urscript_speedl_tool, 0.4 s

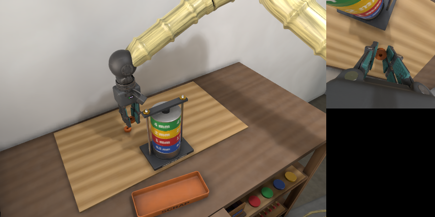R -136 616 661, -1 100 0, -84 0 -55, 24. Base. Camera 748, -2 65 76, 100 3 0

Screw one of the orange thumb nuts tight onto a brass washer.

speedl(in_tool([0.033, -0.004, -0.186, -0.01, 0.00, -0.66]), a=5)
rq_move(221)
set_base([0.000, 0.000, 0.000])
